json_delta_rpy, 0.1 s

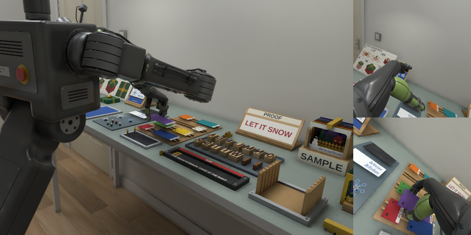R 474 -74 884, 2 0 -100, 96 -26 2, 52, tips 15 13 125, 23 80 125, 7 80 125, -10 42 57, -22 41 52. L 495 151 1175, 51 -69 -51, -86 -43 -26, 96, tips 15 12 123, 21 -106 124, 4 -106 125, -13 -107 122, -28 -104 102. Base. Camera -461 -714 1229, 83 48 -30, 51 -86 4

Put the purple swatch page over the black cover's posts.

{"right": {"position": {"x": -22.6, "y": 3.5, "z": 0.0}, "grip": 0.39}}
